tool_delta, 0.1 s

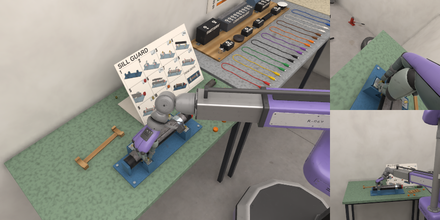R -79 844 507, 0 100 0, -71 0 -71, 0, tips 15 40 122, 16 60 122, 7 32 70, -8 28 65, -17 31 56. Base. Camera 929, -2 75 66, 100 2 0

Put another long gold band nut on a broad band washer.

R500501502501499499500t501508497i501491498m500500500r500500498l500500501 B500500500
